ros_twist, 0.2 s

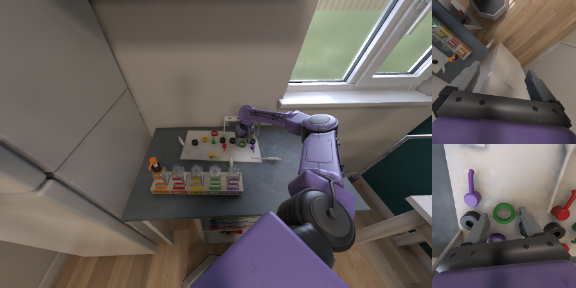R 499 -553 30, 0 0 -100, 36 93 0, 62. L 379 249 534, 0 0 -100, 0 100 0, 94. Base. Head -38 46. Camera 114 -50 652, 55 -43 -72, -61 -79 0

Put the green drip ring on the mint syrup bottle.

right_twist: {linear: {x: 0.000, y: 0.001, z: -0.016}, angular: {x: 0.00, y: 0.00, z: 0.00}}
right_gripper: {position: 0.062}
left_twist: {linear: {x: 0.000, y: 0.000, z: 0.000}, angular: {x: 0.00, y: 0.00, z: 0.00}}
left_gripper: {position: 0.094}
cmd_vel: {linear: {x: 0.000, y: 0.000}, angular: {z: 0.00}}
head: {pan: 0.00, tilt: 0.00}
